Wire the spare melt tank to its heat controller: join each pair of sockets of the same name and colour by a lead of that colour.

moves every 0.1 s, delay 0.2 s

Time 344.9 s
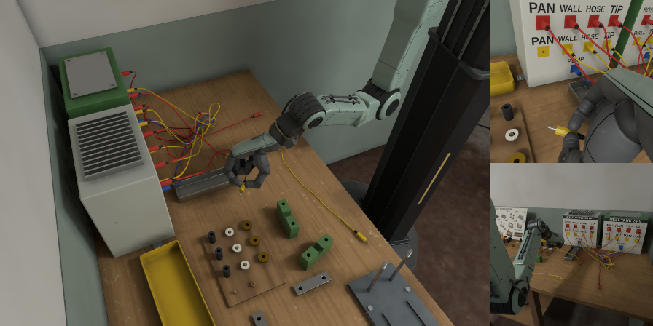C548 R496682394484589457407501536000t522544629i525567631m508554576r486552567e598663462

R481480495501518500500
R476474495501518500500
R473470494501517499500
R471472494501518499500
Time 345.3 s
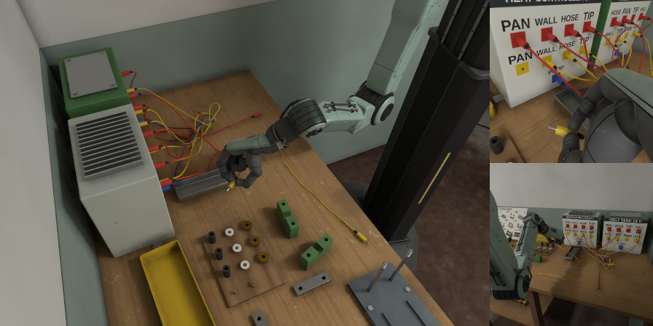C548 R489675393473589463420501560000t522544629i525567631m508554576r486552567e589660453

R469480493501518500500
R469493491500517500500
R471509490500515499500
R472519490501514499500
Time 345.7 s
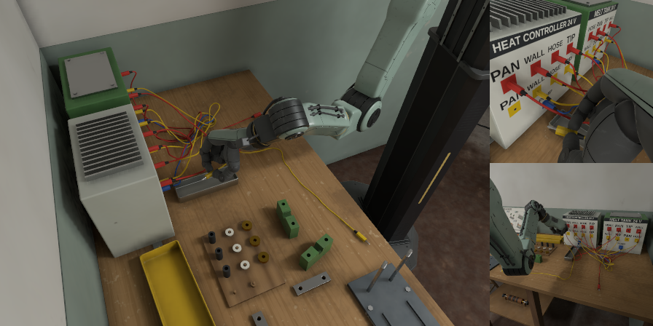C548 R476664391464589472439500580000t522544629i525567631m508554576r486552567e574652438

R475523491501512500500
R478524491500510501500
R483521492499508500500
R488516495500506500500
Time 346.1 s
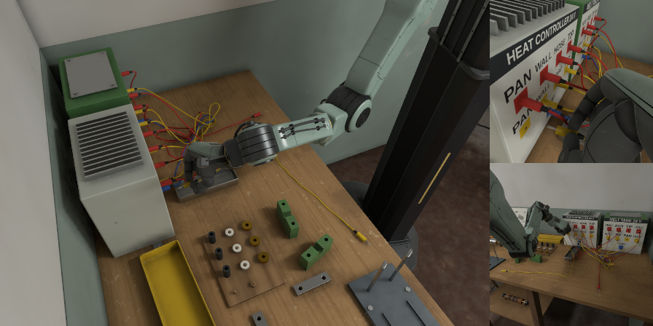C548 R464671387460590482458500591000t522544629i525567631m508554576r486552567e563643428

R493509498500503500500
R497504499t502517490i504482489
Rt502516492i503484491
R501500500500500500500t501511494i502488493m500500499r500500499
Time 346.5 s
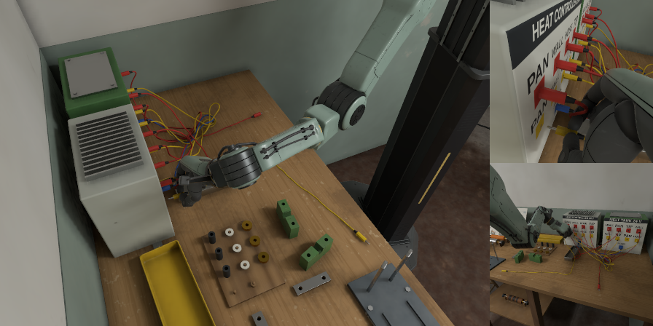C548 R457678384459590485467500595000t522544629i525567631m508554576r486552567e557636423

Rt501509496i502490495
R500500500
hold
R499500500
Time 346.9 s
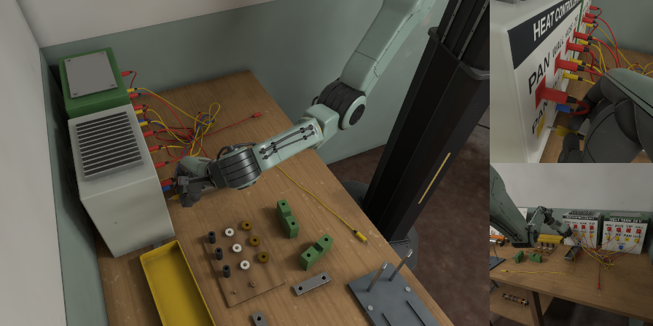C548 R458678384458590485467500595000t522543629i524567631m508554575r486552567e558636423

R498500499500500499500t501509496i501491496m500500501r500500501
R497500498t501508496i501492496
R496500498
R495500498
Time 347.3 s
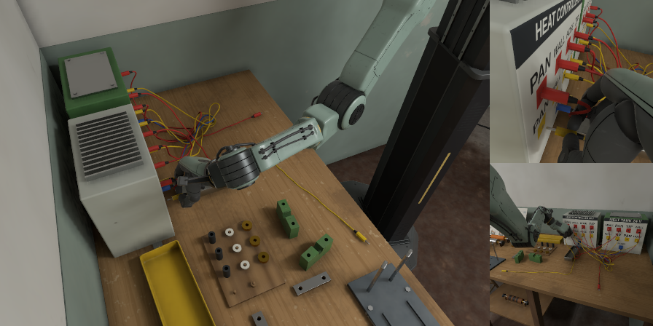C548 R457678384459590485467500595000t522543629i525567631m508554575r486552567e557636423

R495499498
R496499498
hold
Rt501510496i501490495
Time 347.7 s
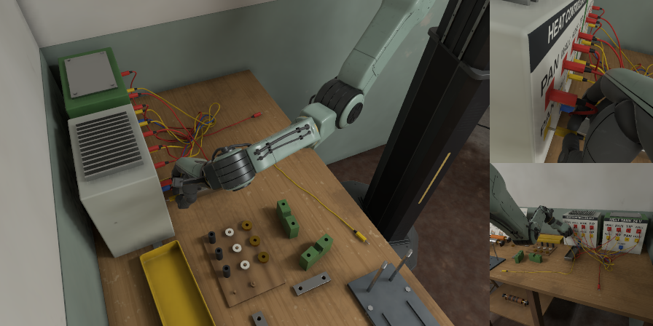C548 R455678383459590486468501595000t522543629i525567632m508554576r486552567e555634422

Rt501511495i501489494
Rt502512494i502488493
Rt503514493i503487492
Rt503520489i504481488m500500501r500499500
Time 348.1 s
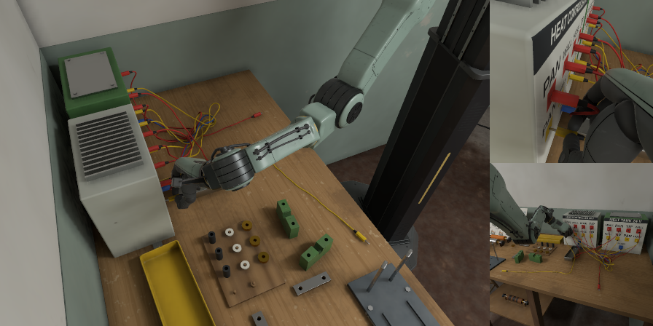C548 R455678383459590485468501595000t521543629i524567632m508554576r486552567e555633422

Rt504525484i505476483
Rt504526484i503475482
hold
R499501499t505523486i505477484m500500499
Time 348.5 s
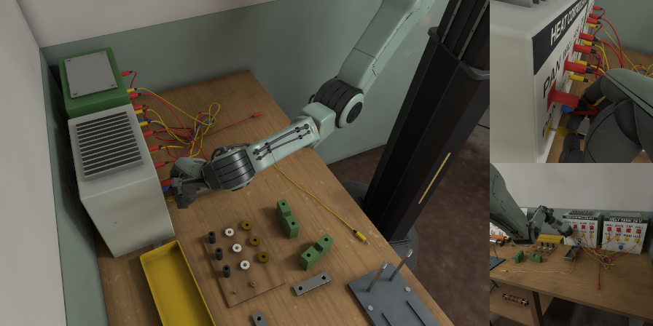C548 R455678383459590485468501595000t521544629i525567632m508554576r486552568e555633422

R497501499t505526484i505475481
R495500498
R493500497
R493500497
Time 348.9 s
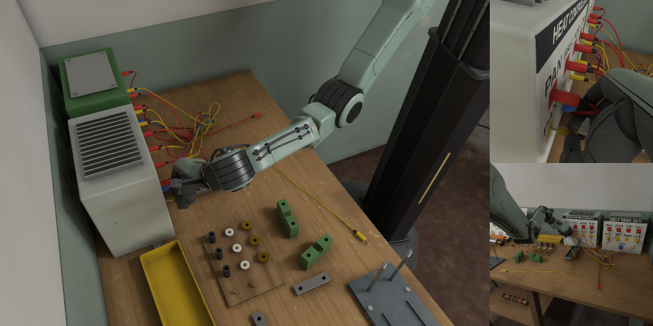C548 R455678383459590486467500595000t521544629i525567632m508554576r486551568e555633421

R493500497
R491500496500499500500
R490500496
R491500496
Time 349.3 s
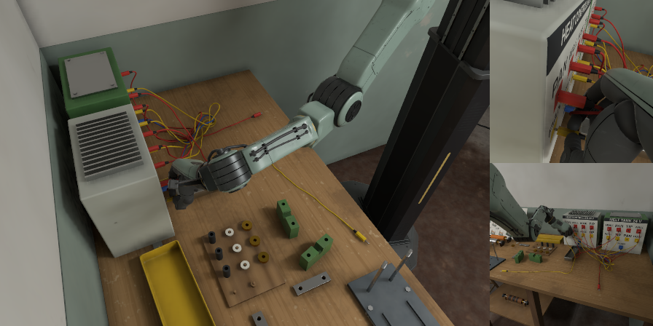C548 R453678382459590486468500595000t520545629i525567632m508554576r486551568e553631420

R490500496
R489500495
hold
hold
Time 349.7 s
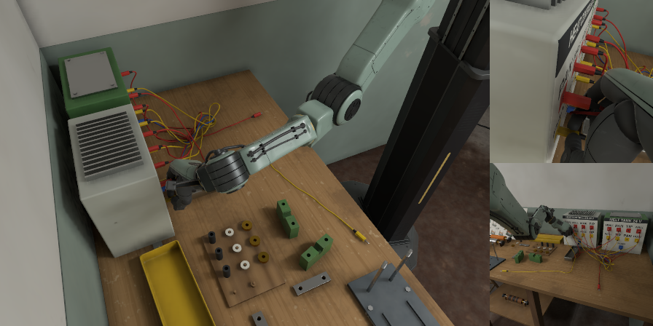C548 R452678382460590486467500594000t520545629i525567632m508554576r486551568e552630420

R490501496
hold
R492501497
R497500499
R500500500
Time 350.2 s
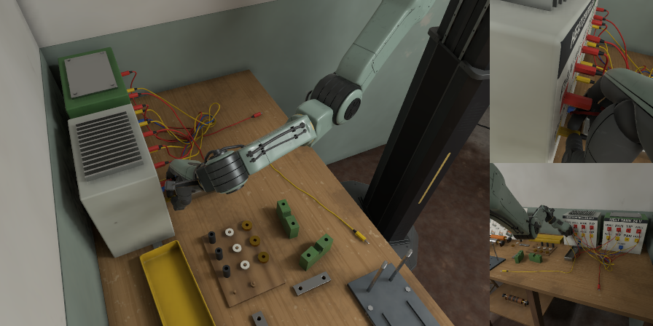C548 R452678381460590486467500594000t518545628i525567632m508554576r486551568e552629419

R501500500
R501500501
R501500501
Rt506522487i504477484r500501499
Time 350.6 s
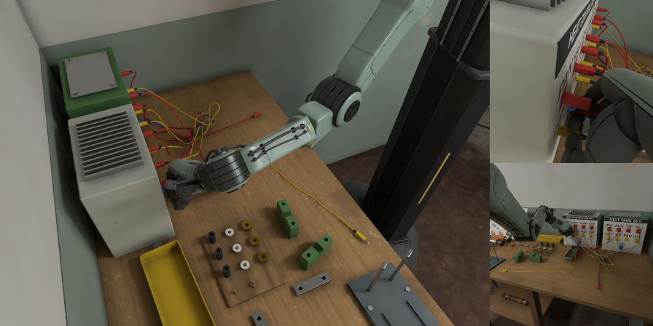C548 R452678382459590485467500594000t519545629i525567632m508554576r486551568e553631420

Rt506521488i504478485
Rt505518490i503481488m500500499
Rt504516491i503483489m500500499
R502499501t503508495i501492494m500499505r500498505
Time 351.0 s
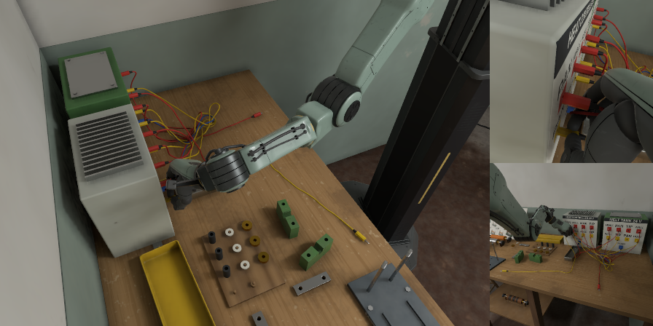C548 R452678382460590485467500594000t520544629i525567632m508554576r486552567e553631420

R505494502t502497499i499504497m500498510r500497509
R509487504t502493499i499509498m500499513r500497512
R516478504t501500500i500502499
R526473503t500498500i500503500m500500505
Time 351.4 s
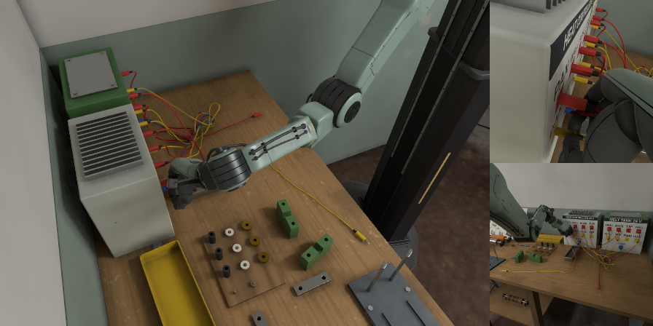C548 R454677382460590486467500594000t522543629i524569630m508552582r486549573e554632421

R534474502t500498500i500502500
R540476501500498500500
R545483500500495500500i499502500
R549495499500492501500
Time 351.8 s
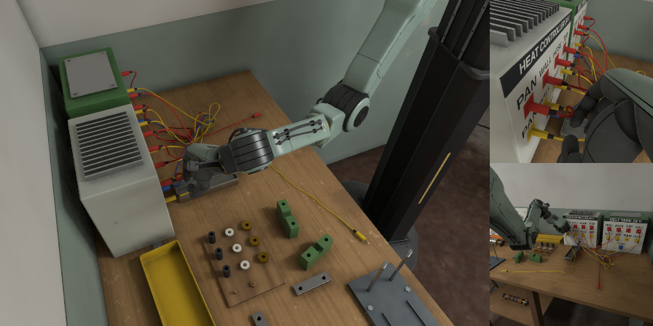C548 R466666384459590485466501594005t522539628i524574630m508552589r486549579e560638423

R550504498500488502500i500499500
R549510498499486502500i500499500
R548513497499485501500
R548515497499484501500
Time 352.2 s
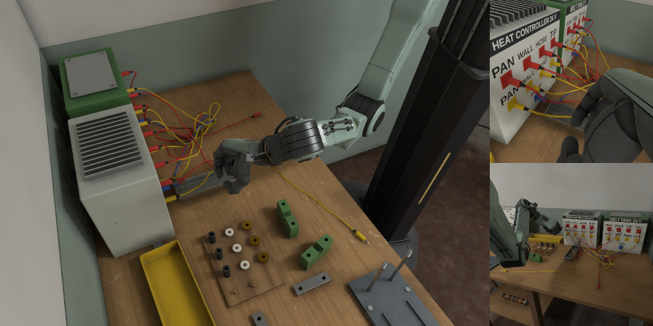C548 R488664383460589478452501588007t522538628i524575630m508552589r486549579e575649430

R548515497499484502500
R548514497499485501500
R547513497500485500500
R547514497500484500500
